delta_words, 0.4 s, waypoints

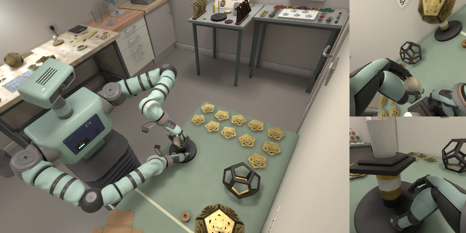R -108 900 562, 9 70 71, 99 -2 -11, 46, tips 15 0 102, 13 81 103, 5 37 62. L -104 713 513, 1 100 -1, -93 1 37, 31, tips 14 -16 104, 18 -60 105, 4 -60 105. Base. Camera 927, -12 73 68, 99 16 0

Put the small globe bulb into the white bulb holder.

R right 1 down 7 away 1 tipleft 1 close 1t495503500i496502499m500500501 L right 1 up 23 away 95 tipaway 1 ccw 16 tipleft 1 close 15t501489498i500506499m500504499 B500500500
